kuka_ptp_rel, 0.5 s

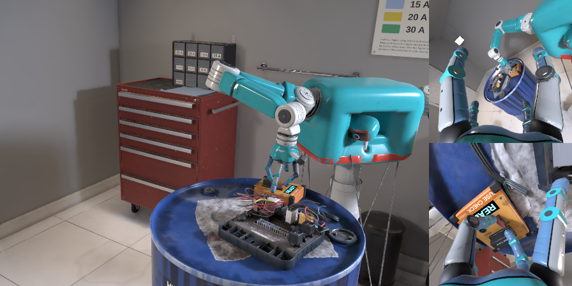R joints 56 109 -60 129 -79 78 -17, 303 -445 934, -5 -4 -100, -60 -80 6, 25, tips 0 -19 123, 94 0 111, 0 19 123, -90 0 114. L joints 65 28 -14 89 -55 81 -129, 424 37 1200, -38 -92 -10, -92 38 4, 126, tips 0 73 123, 73 0 123, 0 -73 123, -73 0 123. Torso joints 397. Camera 1312 -923 1397, -92 24 -30, 24 97 4

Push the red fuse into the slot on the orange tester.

R: PTP_REL {A1 0.09, A2 -0.21, A3 0.10, A4 -0.34, A5 0.06, A6 0.25, A7 -0.11}
R: GRIP(13.7)
R: SET_thumb({thumb_x 0.0, thumb_y 6.1, thumb_z 0.0})
R: SET_index({index_x -0.5, index_y 0.0, index_z 1.4})
R: SET_middle({middle_x 0.0, middle_y -7.6, middle_z -0.2})
R: SET_ring({ring_x -2.9, ring_y 0.0, ring_z -2.6})
